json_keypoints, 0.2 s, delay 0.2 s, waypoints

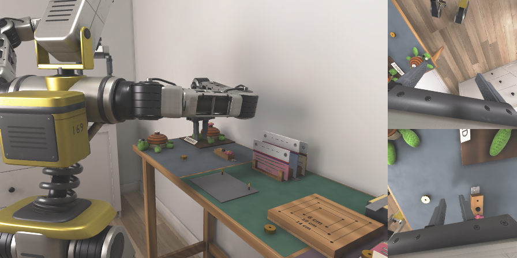R 458 -301 77, 0 0 -100, 70 -72 0, 30. L 389 108 317, 0 0 -100, 0 100 0, 110. Base. Camera -662 -463 383, 96 16 -23, 17 -99 0
{"right": {"points": [457.6, -301.0, 197.5, 440.4, -282.7, 77.5, 475.3, -318.4, 77.4]}, "left": {"points": [388.9, 107.8, 436.7, 388.9, 172.7, 316.6, 389.0, 42.7, 316.8]}, "base": [0.0, 0.0, 0.000]}

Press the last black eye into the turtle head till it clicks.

{"right": {"points": [456.0, -388.4, 184.6, 438.7, -370.3, 64.6, 473.5, -406.2, 64.7]}, "left": {"points": [388.9, 107.8, 436.7, 388.9, 172.7, 316.6, 389.0, 42.7, 316.7]}, "base": [0.4, 0.0, 0.000]}
